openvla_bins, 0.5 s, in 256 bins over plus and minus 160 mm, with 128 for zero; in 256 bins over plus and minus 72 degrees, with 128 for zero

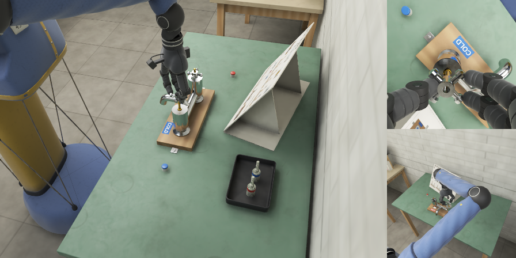R -52 -118 1089, 4 69 72, -46 -63 62, 30, tips 0 -27 176, 15 25 178, -15 26 178. Base. Camera 894, -3 -69 -72

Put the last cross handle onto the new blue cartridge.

128 139 141 128 130 129 26 128 128 128 128 128 128 128 128 128 128 128 128
